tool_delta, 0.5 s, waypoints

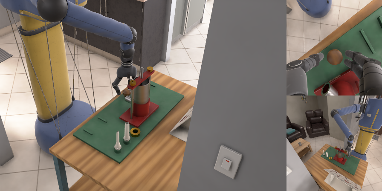R -43 1116 1413, 0 100 -1, 97 0 26, 64, tips 0 -44 177, 15 42 178, -15 42 178. Base. Camera 2030, 3 63 78, 100 -5 0

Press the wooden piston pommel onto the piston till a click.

R500500500500500500474t500516498i500486499m500486499 B500500500
